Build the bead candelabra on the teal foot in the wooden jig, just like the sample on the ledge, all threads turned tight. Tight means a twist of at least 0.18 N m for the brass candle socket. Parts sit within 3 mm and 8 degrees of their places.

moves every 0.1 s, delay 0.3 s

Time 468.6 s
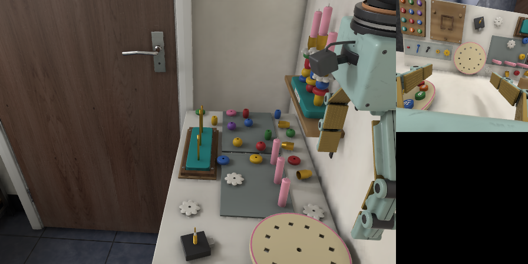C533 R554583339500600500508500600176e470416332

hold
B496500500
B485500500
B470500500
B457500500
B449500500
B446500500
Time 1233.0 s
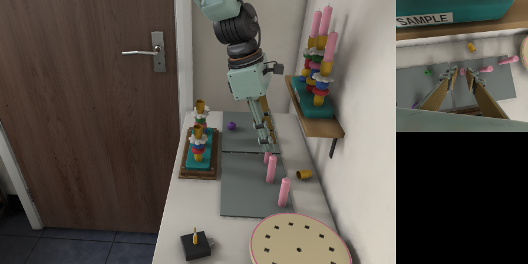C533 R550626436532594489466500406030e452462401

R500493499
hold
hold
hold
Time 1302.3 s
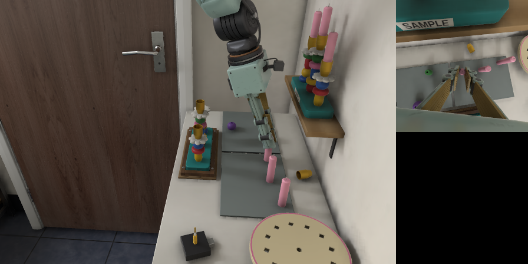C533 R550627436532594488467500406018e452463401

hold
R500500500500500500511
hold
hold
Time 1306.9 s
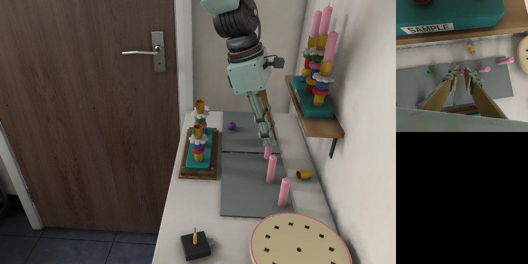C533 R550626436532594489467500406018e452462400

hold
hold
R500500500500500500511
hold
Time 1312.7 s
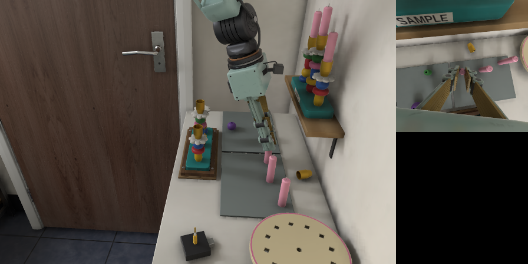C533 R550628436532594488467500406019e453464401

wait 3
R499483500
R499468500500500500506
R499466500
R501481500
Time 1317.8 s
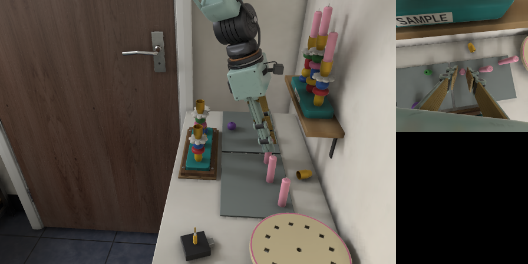C533 R549628436532594489467500406030e453464401

R500483500
R500468500500500500506
R499466499
R500480500
R500493500499501501500
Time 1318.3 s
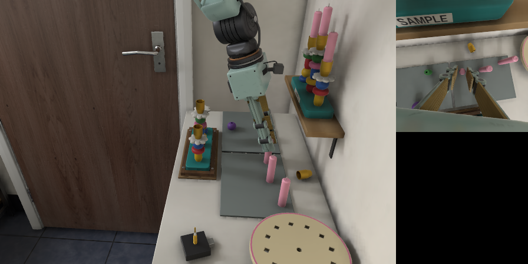C533 R550624436533594489467501406030e450459400

hold
hold
hold
hold
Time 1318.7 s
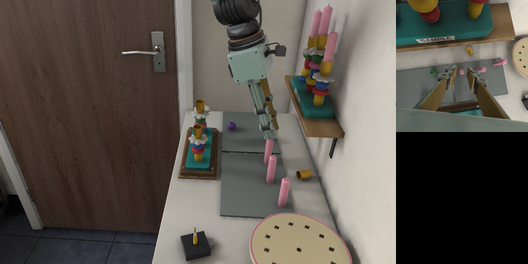C533 R549616436532594489466500406036e449456399

hold
R500515500
R500530500
R501533500
R500522499
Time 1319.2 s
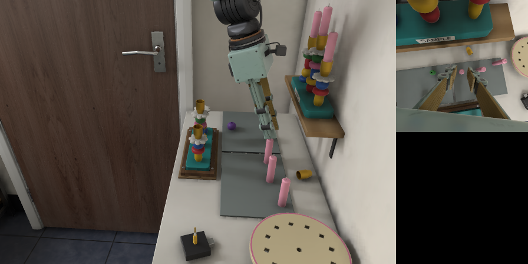C533 R549617436532594488466500406036e450458399

R500509500
hold
hold
R500500500500500500478
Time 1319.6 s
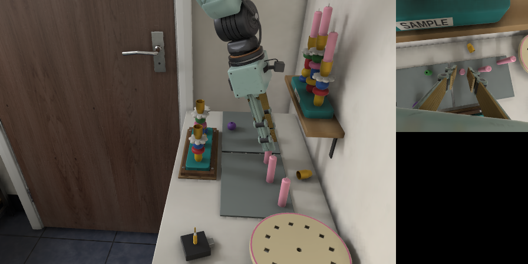C533 R549627436532594488466499406036e453464401

R500501500
hold
hold
hold
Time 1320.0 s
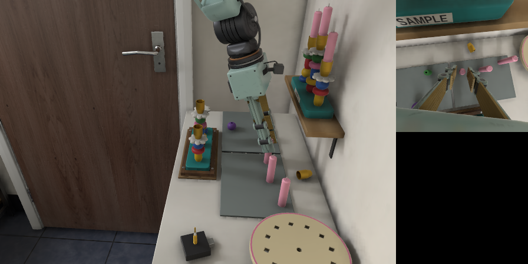C533 R550628436532594488466500406036e453464401

hold
hold
R500500500500500500493
R500500500500500500504
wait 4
R500491500
R500484500
R499490500
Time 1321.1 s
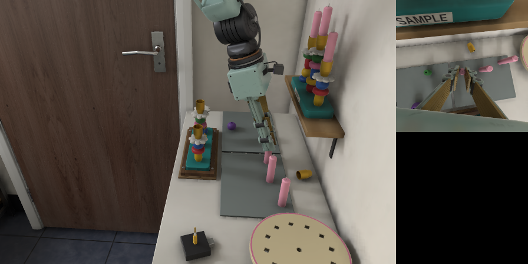C533 R549628436532594488466500406018e453464401

R500504500
R501512500
R500510500
R500506500
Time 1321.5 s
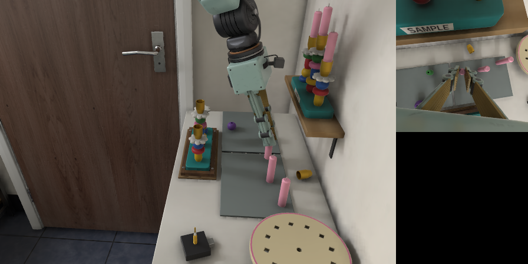C533 R549624436532594488466500406018e452462401

R500502500
hold
hold
R500500500500500500511
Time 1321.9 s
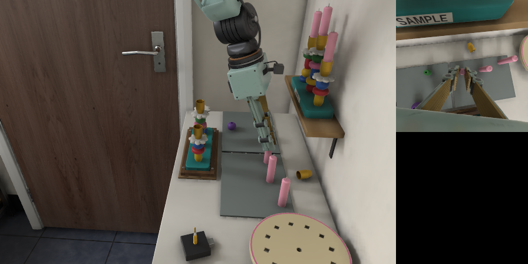C533 R549628436532594488466500406018e453464401

hold
hold
hold
hold
hold
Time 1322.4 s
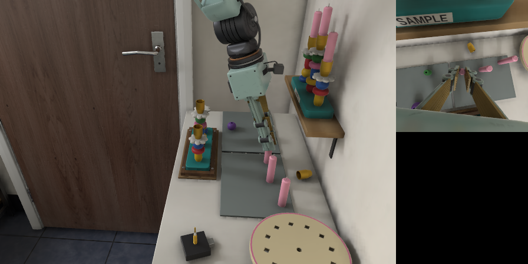C533 R549628436532594488466500406028e453464401

R500483500
R500468500500500500506
R499467500
R500481500
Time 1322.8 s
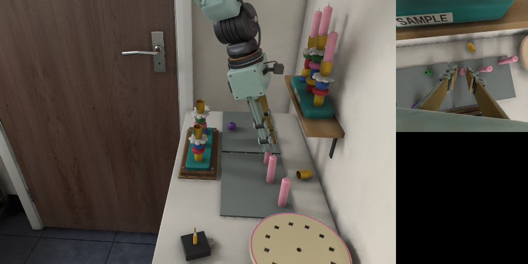C533 R550626436532594488466500406030e452462401

R500493500
R500496500500500500500
hold
hold
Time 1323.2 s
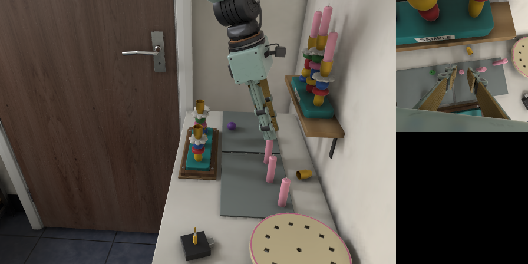C533 R549616436532594488466500406036e449457399

hold
hold
R500516500
R501530500
R501533500
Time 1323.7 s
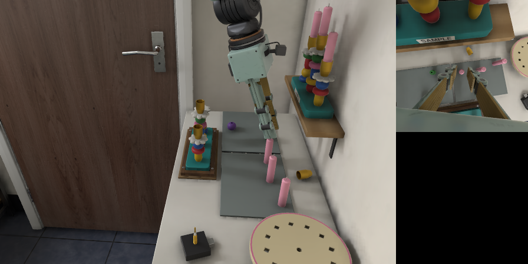C533 R549616436532594489466500406036e449456399

R500522500
R500510500
R500505500
hold
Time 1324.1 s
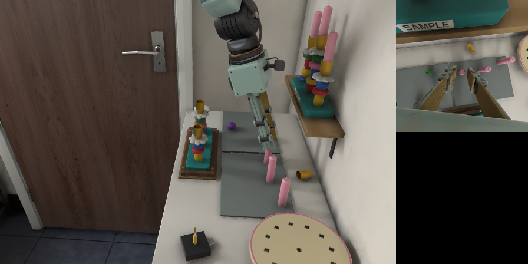C533 R550627436532594488466500406036e453463401

R499499500500500500478
hold
R500500500
hold
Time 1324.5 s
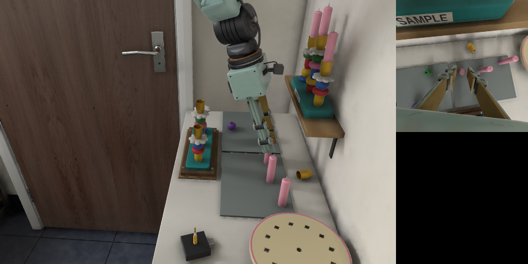C533 R549628436532594488467500406036e453464401

hold
hold
hold
R500500500500500500493
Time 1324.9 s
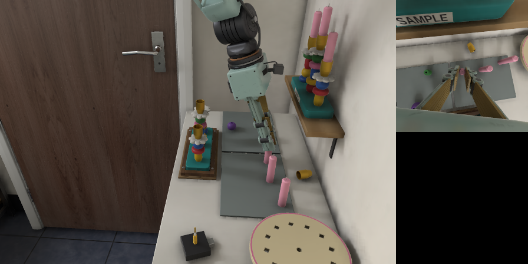C533 R549628436532594488467500406019e453464401

R500500500500500500504
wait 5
R500491500
R500484500
R499490500
R500504500
R501512500
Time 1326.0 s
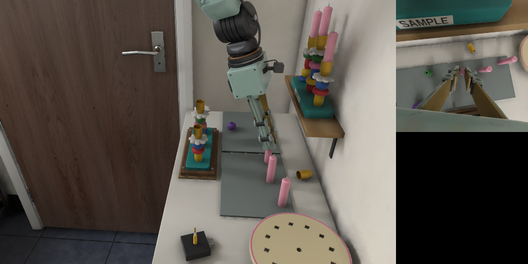C533 R549624436532594488467500406018e452462401

R501510500
R500506500
hold
hold
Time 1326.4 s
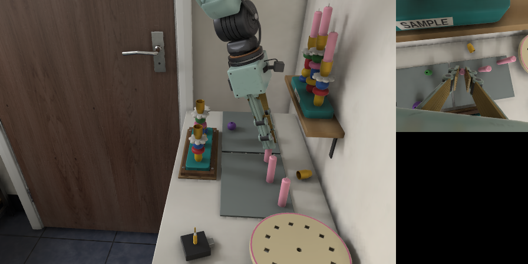C533 R550627436532594488466500406018e453464401

hold
R500501500500500500511
hold
hold
hold
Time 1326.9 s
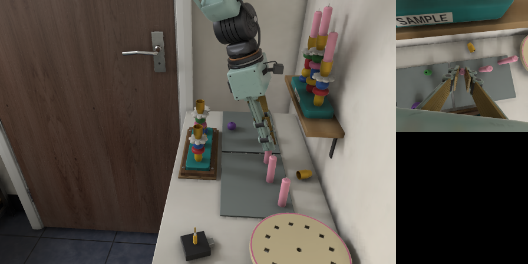C533 R549628436532594488467500406018e453464401

hold
hold
hold
hold
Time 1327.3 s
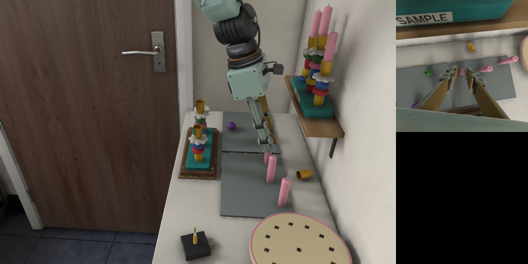C533 R549628436532594488467500406030e453464401

hold
hold
hold
hold
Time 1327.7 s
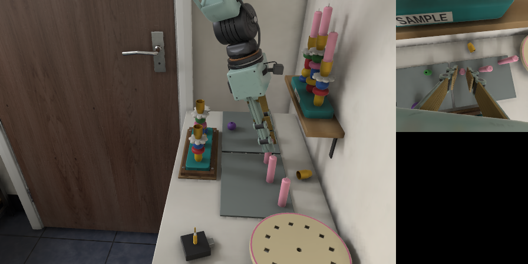C533 R549628436532594488467500406030e453464401

R500483500
R500467500500500500506
R499466500
R500481500
R500494500
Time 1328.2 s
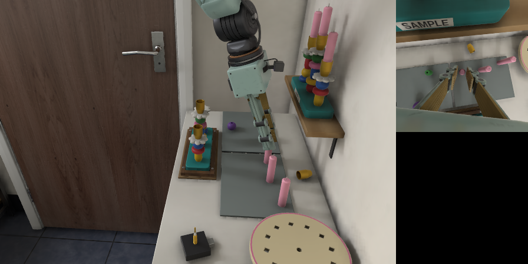C533 R549619436533594489467500406030e450460400

hold
hold
R501500500
hold
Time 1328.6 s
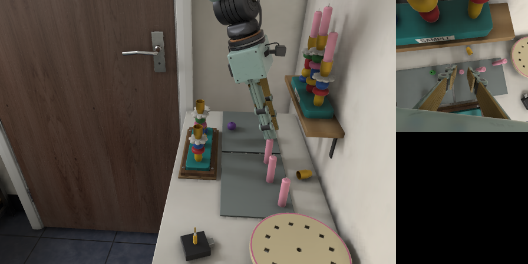C533 R549616436532594489467500406036e449456399

hold
hold
R500516500
R500530500
R501533500
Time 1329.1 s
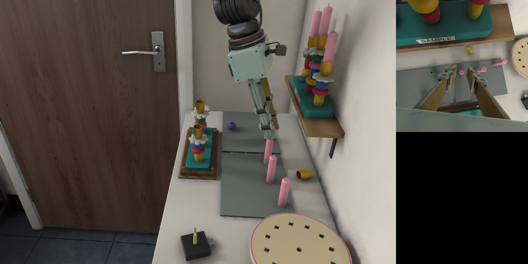C533 R549616436532594488467500406036e449457399

R499522499
R499510500
hold
R500500500
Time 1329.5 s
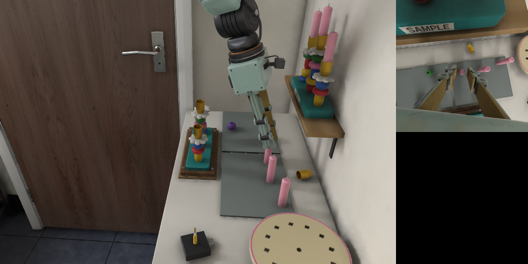C533 R550627436532594488466500406036e453463401

R500499500500500500478
hold
hold
hold
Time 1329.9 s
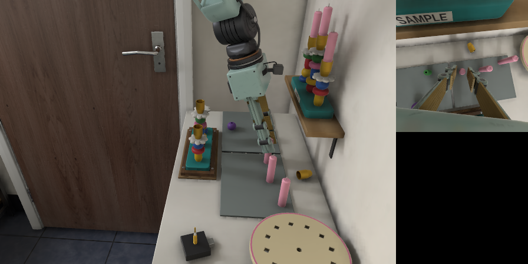C533 R549628436532594488467500406036e453464401

hold
hold
hold
R500501500500500500493
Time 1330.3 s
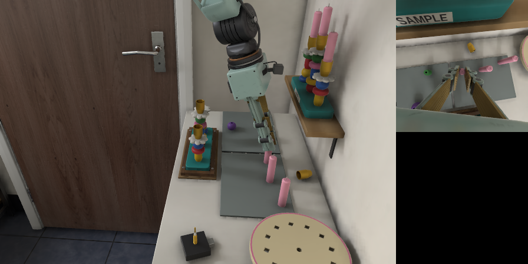C533 R549628436532594488466500406018e453464401

R500501500500500500504
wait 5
R500491500
R500484500
R500490500
R501504500
R501512500
R500509500
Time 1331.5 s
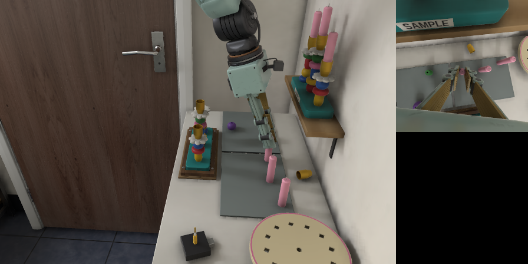C533 R549624436532594489467500406018e451461401

R500506500
hold
hold
hold
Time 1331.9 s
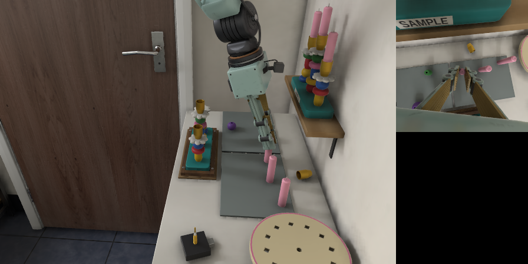C533 R550628436532594488466500406018e453464401

R500500500500500500511
hold
hold
hold
hold
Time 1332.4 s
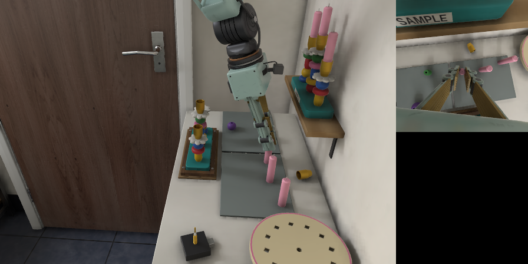C533 R550628436532594488467500406019e453464401

hold
hold
hold
hold
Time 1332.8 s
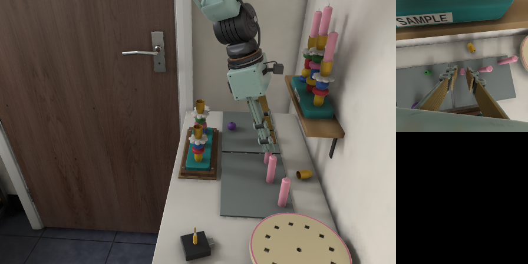C533 R549628436532594488467500406030e453464401

hold
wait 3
R500483500
R500468500500500500506
R499467500
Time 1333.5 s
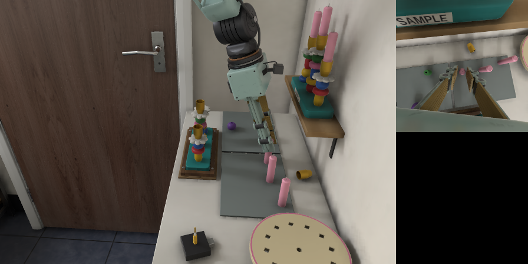C533 R549628436532594488467500406030e453464401

R500481501
R500493500
hold
hold
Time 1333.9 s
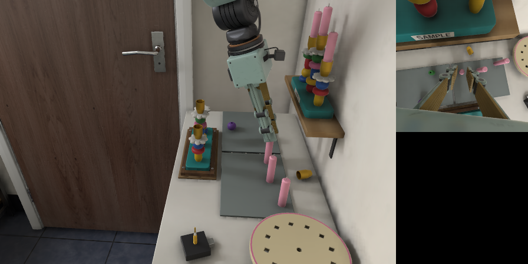C533 R549617436532594489467500406036e449457399

hold
hold
hold
R500516500
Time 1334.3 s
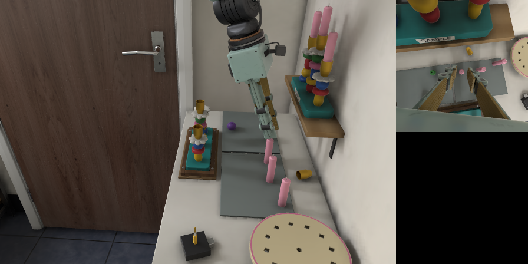C533 R549616436532594488466500406036e449456399

R501530500
R501533500
R500522499
R500509500
R500504500
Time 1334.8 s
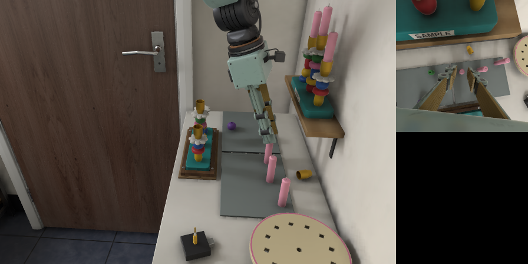C533 R550624436532594488466499406036e452463401

R499500500
R499500500500500500478
hold
hold
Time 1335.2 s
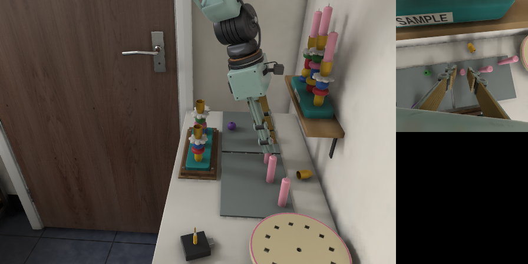C533 R550628436532594488466500406036e453464401

hold
hold
hold
R500500500500500500493
